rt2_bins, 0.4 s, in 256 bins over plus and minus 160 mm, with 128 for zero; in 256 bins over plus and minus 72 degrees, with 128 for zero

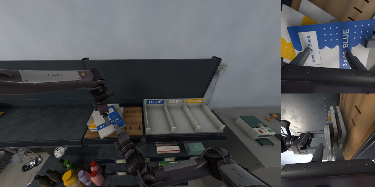R 472 120 1121, 85 53 0, 0 0 -100, 26. L 548 194 1138, 0 0 -100, -92 -38 0, 100. Base. Camera 143 -3 1594, 81 -4 -58, -4 -100 0

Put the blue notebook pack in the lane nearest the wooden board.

0 128 128 128 128 128 128 255 128 128 128 128 128 128 23 128 128 128
